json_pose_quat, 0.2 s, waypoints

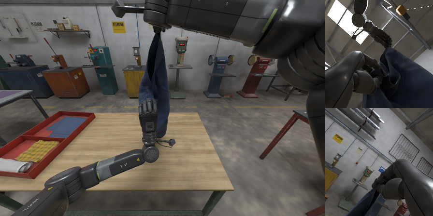R 620 18 1527, 81 0 -59, 59 0 81, 0, tips 11 50 122, 22 48 125, 2 54 128, -13 47 122, -28 49 109. L 529 50 1242, 93 13 34, 33 11 -94, 0, tips 14 -50 119, 25 -58 126, 3 -58 126, -12 -50 122, -28 -52 109. Base. Camera 83 0 1496, 84 -1 -54, -1 -100 0
{"right": {"position": [0.620, 0.018, 1.527], "rotation": [0.321, 0.629, 0.631, 0.322], "gripper": 0.000, "thumb": [0.011, 0.050, 0.122], "index": [0.022, 0.048, 0.125], "middle": [0.002, 0.054, 0.128], "ring": [-0.013, 0.047, 0.122], "little": [-0.028, 0.049, 0.109]}, "left": {"position": [0.529, 0.050, 1.242], "rotation": [0.636, -0.421, 0.391, -0.515], "gripper": 0.000, "thumb": [0.014, -0.050, 0.119], "index": [0.025, -0.058, 0.126], "middle": [0.003, -0.058, 0.126], "ring": [-0.012, -0.050, 0.122], "little": [-0.028, -0.052, 0.109]}, "base": [0.000, 0.000, 0.000]}

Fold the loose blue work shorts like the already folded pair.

{"right": {"position": [0.620, 0.006, 1.523], "rotation": [0.316, 0.631, 0.634, 0.317], "thumb": [0.021, 0.084, 0.100], "index": [0.018, 0.025, 0.113], "middle": [0.005, 0.035, 0.118], "ring": [-0.013, 0.048, 0.122]}, "left": {"position": [0.530, 0.064, 1.251], "rotation": [0.605, -0.450, 0.440, -0.487], "thumb": [0.020, -0.077, 0.103], "index": [0.019, -0.034, 0.114], "middle": [0.005, -0.044, 0.119], "little": [-0.027, -0.052, 0.109]}}
